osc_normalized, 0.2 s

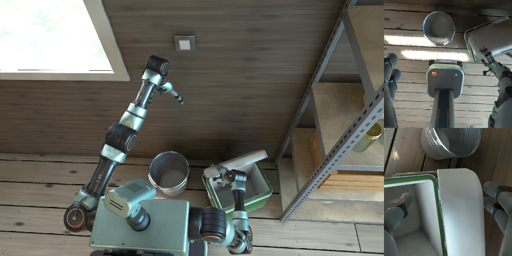R 474 -252 504, 38 45 -81, 79 29 53, 93, tips 0 -56 146, 12 55 147, -12 54 147. L 622 -8 998, 0 0 -100, 0 -100 0, 126, tips 0 75 145, 12 -74 147, -12 -74 147. Camera -166 -245 2055, 52 8 -85, 7 -100 -6

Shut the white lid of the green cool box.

[-0.199, -0.086, -0.151, -0.013, -0.107, -0.032, -0.60, 0.000, 0.000, 0.000, 0.000, 0.000, 0.000, 0.000, 0.006, 0.000, -0.002, 0.000, -0.001, 0.000, 0.000, 0.000, -1.00, 0.000, 0.000, 0.000, 0.000, 0.000, 0.000, 0.000, 0.000, 0.000]
